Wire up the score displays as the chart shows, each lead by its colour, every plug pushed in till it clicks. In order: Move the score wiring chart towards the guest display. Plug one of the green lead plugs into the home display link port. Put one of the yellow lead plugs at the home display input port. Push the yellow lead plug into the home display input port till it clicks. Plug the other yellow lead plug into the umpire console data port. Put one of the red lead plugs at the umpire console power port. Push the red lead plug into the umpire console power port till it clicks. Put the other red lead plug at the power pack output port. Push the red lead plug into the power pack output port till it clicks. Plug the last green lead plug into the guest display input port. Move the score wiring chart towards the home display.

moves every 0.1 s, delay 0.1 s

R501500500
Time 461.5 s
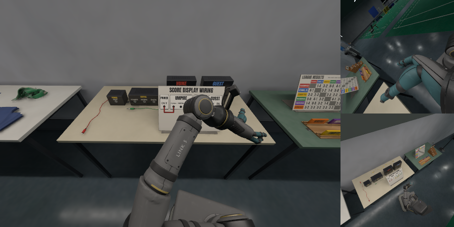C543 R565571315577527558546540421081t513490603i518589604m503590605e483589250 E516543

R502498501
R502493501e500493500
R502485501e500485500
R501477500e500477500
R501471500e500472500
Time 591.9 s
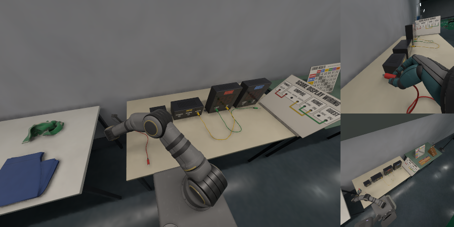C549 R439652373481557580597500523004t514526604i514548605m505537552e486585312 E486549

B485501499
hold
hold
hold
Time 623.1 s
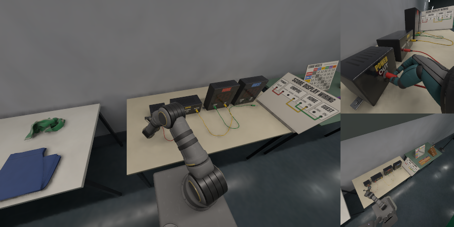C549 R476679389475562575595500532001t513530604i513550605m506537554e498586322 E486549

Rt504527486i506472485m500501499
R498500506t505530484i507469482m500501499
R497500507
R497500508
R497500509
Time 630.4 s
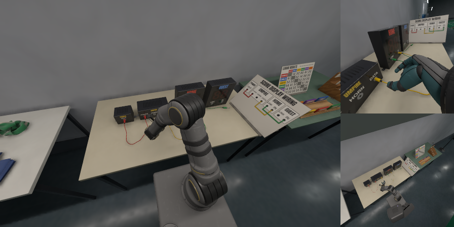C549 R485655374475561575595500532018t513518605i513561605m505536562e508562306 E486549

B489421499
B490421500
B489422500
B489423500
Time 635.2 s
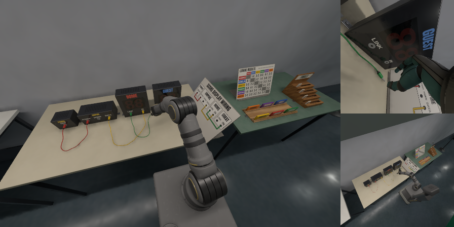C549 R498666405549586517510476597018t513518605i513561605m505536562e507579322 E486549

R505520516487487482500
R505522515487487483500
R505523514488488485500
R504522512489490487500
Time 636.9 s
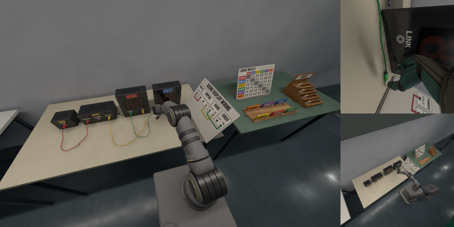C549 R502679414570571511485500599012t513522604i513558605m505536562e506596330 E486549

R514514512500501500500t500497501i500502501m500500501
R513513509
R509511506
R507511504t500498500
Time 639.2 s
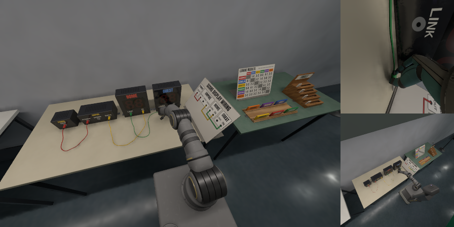C549 R509688419570571510486500599004t512528605i513552606m505536562e508605332 E486549

Rt502513495i502487495m500500497
Rt502517493i503483493
Ri503484494m500500497
Rt502517494i503484494m500500497
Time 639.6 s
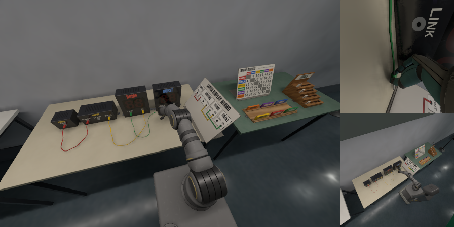C549 R509688419570571510486500599002t513529604i513550605m505536560e508605332 E486549

hold
R501497498m500500497
R501490496
R502482492
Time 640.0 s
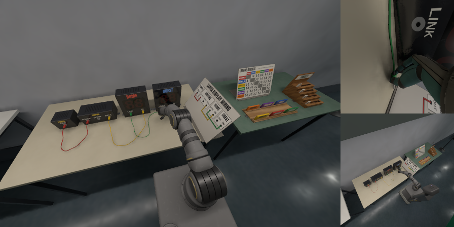C549 R509687418570571510486500599001t512530604i514551605m505537556e508604332 E486549

R503475490m500500498
R504474489t502511496i501489496m500500498
R503478491t501507498i500493498m500500498
R502485494m500501498
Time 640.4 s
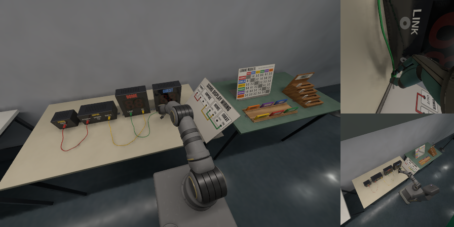C549 R510680415570571510486500599002t513529604i514551605m505537554e509595330 E486549

hold
hold
hold
hold
R501497497502496499500
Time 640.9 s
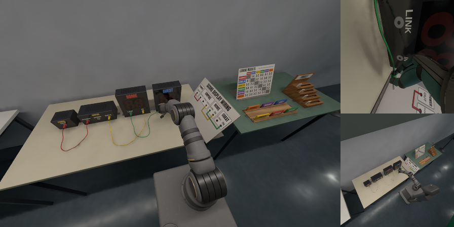C549 R510678415570571510486500599003t512529604i513551605m505538553e509593330 E486549

R502495494504492499500
R503493491506487499500
R504492489507485499500
R505492488507483498500
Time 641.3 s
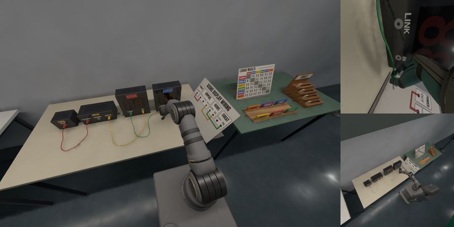C549 R510676413569569522475495597003t512529604i513551605m505538553e509587327 E486549

R505493488507482498500
R504494490506481497500
R504495491505481498500
R504496492505481497500
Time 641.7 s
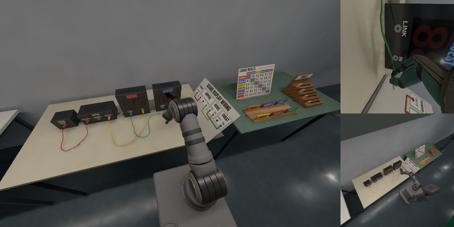C549 R512674410564565541455489589003t512529604i513551605m505538553e511581324 E486549

R504497492504480497500
R503498493504479497500
R502499494503478497500
R502499496503478497500t502509497
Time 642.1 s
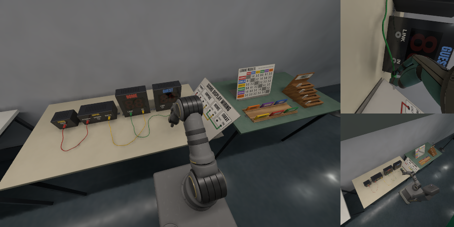C549 R512673408555560558436487575003t512529604i513551605m505538553e515578324 E486549

R502499497503478497500t502510497i502491497
R501499497502477497500t502512496i502490496
R501500498501476497500t501510497i501491497
R500500499500476497500t501511497i501490497
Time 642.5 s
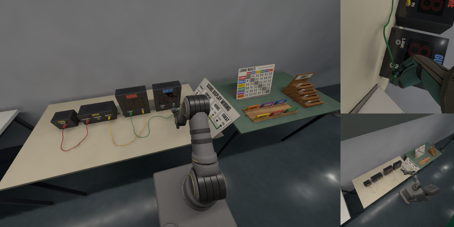C549 R512672407541557571418488557003t513529604i513551605m505538553e522577325 E486549

R500501500500476497500t501513495i501488496
R499501501499477497500t501515495i502486495
R498501501498477497500t502516494i503485494
R498501502497478497500t501514495i502486495
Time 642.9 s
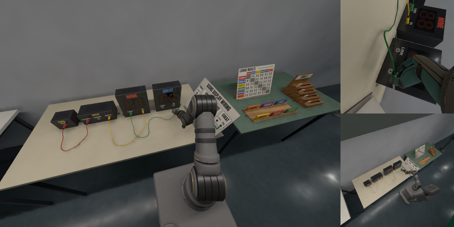C549 R511673408523556579406491534002t513530604i513551605m505538553e528578325 E486549

R498501503497478497500t502516494i503485494
R498501504497478497500t502517494i503484494
R498502504496478497500t501515495i502486495
R498503505495478497500t501510497i501491497
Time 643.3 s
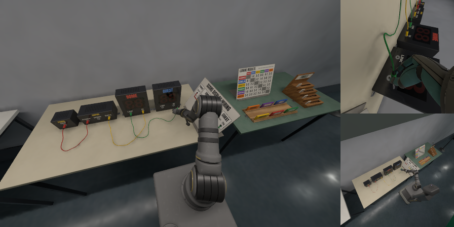C549 R510673409505558581401496510002t513530604i514551605m505538553e533580326 E486549

R498504506494479497500t501507498i500493498
R498506507493479497500
R499508508492479497500
R499509508492480497500
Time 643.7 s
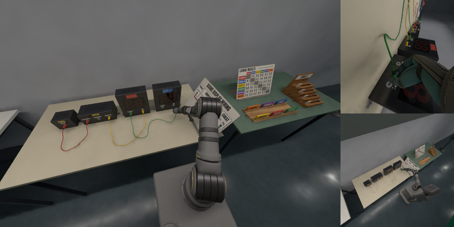C549 R508675411489564576401499486003t513529604i513551605m505538553e534585329 E486549

R500509507492482497500
R500507505493487498500
R501506504495491498500
hold
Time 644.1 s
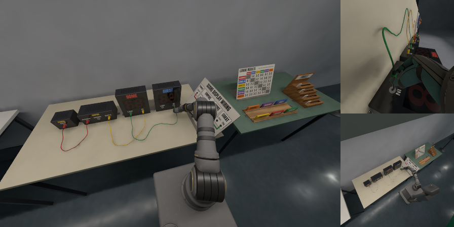C549 R508678413478570568405500470003t513529604i513551605m505538553e533593332 E486549

hold
R500500500500499500500
hold
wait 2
R500499504500498500500
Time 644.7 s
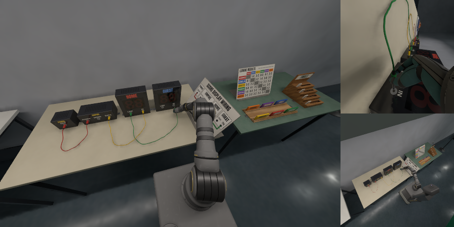C549 R508678413477571567405500467003t513529604i513551605m505538553e532594333 E486549

R500500507499497500500
R499500509
R498500508500498500500
R498500507
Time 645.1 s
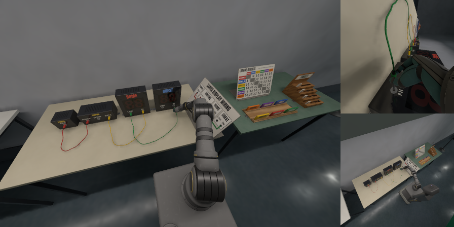C549 R508679415475572565406500465003t513529604i513551605m505538553e532597333 E486549

R499499507
R499500506
hold
R499499503500500500500
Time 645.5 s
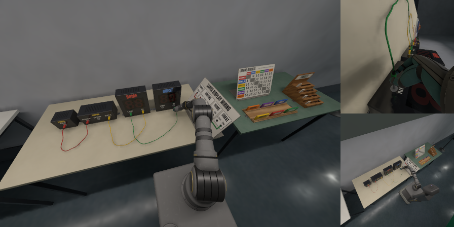C549 R507679417475571565407500464003t513529604i513551605m505538553e532600334 E486549

R500499501
hold
hold
R500500502t500509497i501491497
R499500504t501514495i503486495
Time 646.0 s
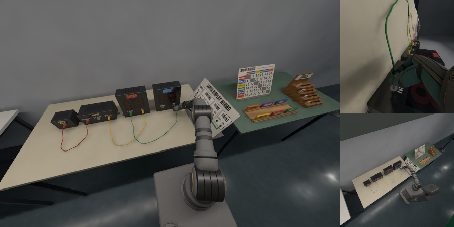C549 R507679418475571565407500464003t513529604i513551605m505538553e532600334 E486549

R498500507t501515494i503485494
R498500508i502484494
R498499508
R498499508t501517494i502483494
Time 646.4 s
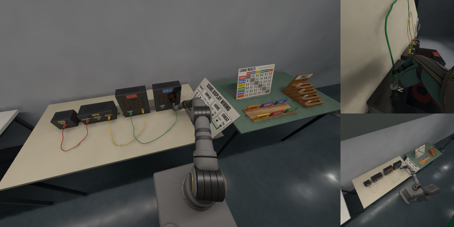C549 R506679420475572565407500464002t513530604i513551605m505537553e532603335 E486549

R498500508t502520492i504480492
R498500508t502523490i505477489
R498500508t502526488i505474487
R498500508t502529486i506472485
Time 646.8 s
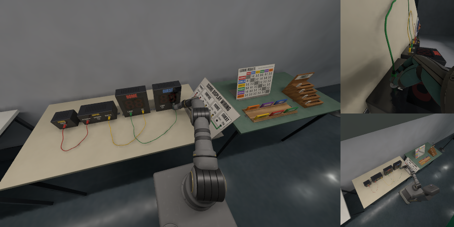C549 R506679422475572565407500464001t514530604i513550605m505537553e531605335 E486549

R498500509t503531483i507469482
R498500510i506469482
R498500510
R498500510t502530484
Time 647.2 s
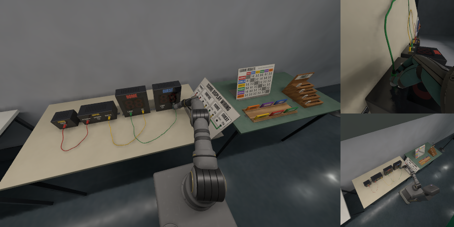C549 R506679424475572565407500464000t514531604i514550605m505537553e531608336 E486549

R497500509
R498500509
hold
hold
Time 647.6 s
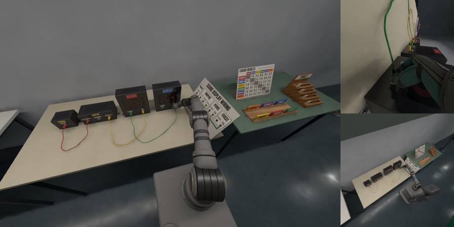C549 R505678425475572565407500464000t515531604i514550605m505537553e531611336 E486549

R499500503t503531483i506469482
R499500500
R500500497
R500500496
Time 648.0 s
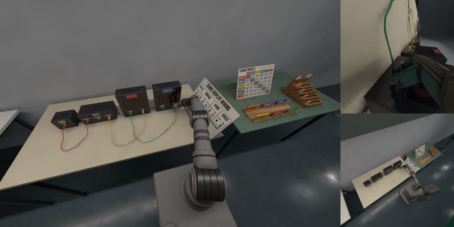C549 R505678424475571565407500464000t515531604i513550605m505537553e531609336 E486549

hold
R500500497t503528485i506472485
Rt502524489i505476489
Rt503527486i506473486
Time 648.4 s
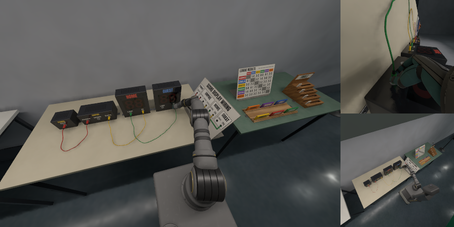C549 R505679423475571566407500464001t514531604i513550605m505537553e531607335 E486549

Rt504530484i506471484
Rt504531482i506469482
Rt502517493i503483493
Rt500499500i499500500
Ri500501500
R500500499t500499500i500502500
Rt501499500i500502500
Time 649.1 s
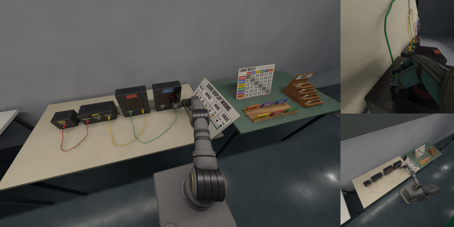C549 R505679423475571565407500464004t513528604i513552605m505537553e531607335 E486549

Rt501498500i500502500
Rt500490500i500508500m500499504
Rt500490500i500507500
Rt499493500m500500507
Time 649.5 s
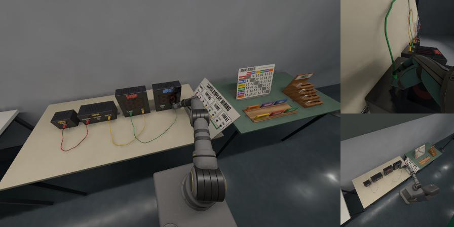C549 R505679423475571565407500464012t513523604i513557605m505537555e531607335 E486549

Rm500500505
Rm500500505
Rm500500502
R501498499m500500502
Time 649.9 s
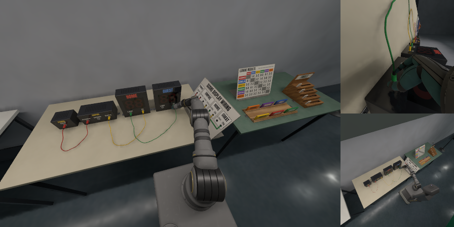C549 R505679423475571565407500464018t513518604i513561605m505536561e531607335 E486549

R501497499
R502494497
R502491494
R504485490
